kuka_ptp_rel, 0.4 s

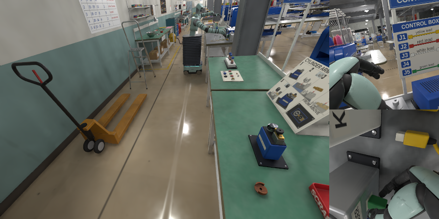R joints 53 54 -33 48 -82 67 -90, 681 -357 50, 65 76 -1, -2 1 -100, 14, tips 13 21 104, 13 58 106, 6 37 59. L joints 48 100 -23 123 -117 36 -112, 529 253 322, 36 -60 -71, -93 -15 -34, 81, tips 13 10 103, 18 -89 104, 3 -90 105. Torso joints 200. Base. Camera 171 -3488 600, -24 77 -59, 97 21 -11

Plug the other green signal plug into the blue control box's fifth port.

R: PTP_REL {A1 -5.76, A2 6.60, A3 2.33, A4 9.92, A5 1.41, A6 -0.74, A7 1.48}
R: GRIP(16.7)
R: SET_middle({middle_x 0.0, middle_y -0.1, middle_z 1.4})
L: PTP_REL {A1 -0.11, A2 0.15, A3 0.07, A4 0.06, A5 0.07, A6 -0.14, A7 0.10}
